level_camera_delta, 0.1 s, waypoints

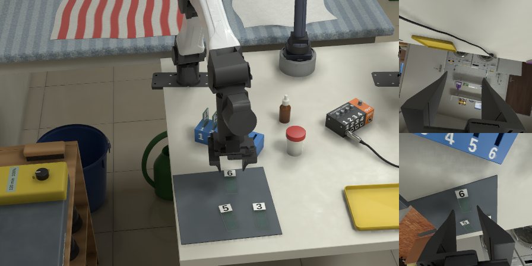R 48 985 1097, 3 98 -22, 100 -2 3, 48. L 532 914 1198, -6 45 -89, 100 0 -7, 75. Camera 1031, -1 63 78, 100 2 0

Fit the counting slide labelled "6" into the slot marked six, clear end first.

R499500501500501500500 L500500500
